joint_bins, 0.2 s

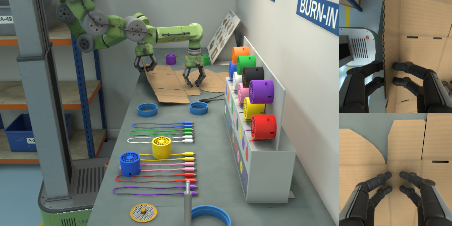R joints -14 30 33 24 147 106 -18, 616 -58 17, 0 0 -100, -100 1 0, 16, tips 18 -15 146, 18 17 146, -18 16 146, -18 -16 146. L joints -26 -19 37 99 119 146 -35, 397 59 59, 10 0 -99, 99 -2 10, 0, tips 18 1 126, 18 -14 129, -18 -14 129, -18 2 128. Torso joints 704. Base. Camera 217 -1596 608, 16 89 -43, 98 -18 -2

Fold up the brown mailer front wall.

128 129 127 127 128 127 128 33 128 128 128 128 128 128 128 127 127 128 128 128 129 124 152 120 110 148 110 0 128 128 128 128 128 128 128 128 128 128 128 128 128 128 128 128
